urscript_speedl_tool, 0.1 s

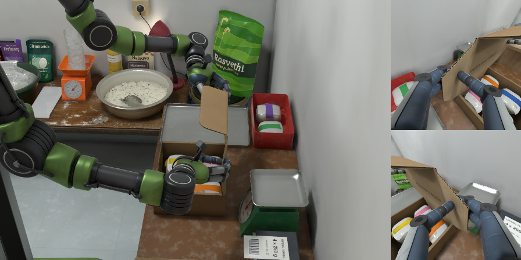R 73 858 1007, 71 35 61, 66 -1 -75, 1, tips 0 -11 144, 12 5 145, -12 10 147. L 91 859 1324, 64 35 -69, -73 0 -68, 2, tips 0 10 144, 12 -6 145, -12 -11 146. Base. Camera 1098, 0 60 80, 100 0 0

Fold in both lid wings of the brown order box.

speedl(in_tool([-0.018, -0.081, -0.034, -0.36, 0.02, 0.16]), a=5) # right
rq_move(255) # right
set_thumb([0.000, 0.000, 0.000]) # right
set_index([0.000, 0.000, 0.000]) # right
set_middle([0.000, 0.000, 0.000]) # right
speedl(in_tool([-0.019, 0.081, -0.039, 0.38, 0.02, -0.17]), a=5) # left
rq_move(255) # left
set_thumb([0.000, 0.000, 0.000]) # left
set_index([0.000, 0.000, 0.000]) # left
set_middle([0.000, 0.000, 0.000]) # left
set_base([0.000, 0.000, 0.00])
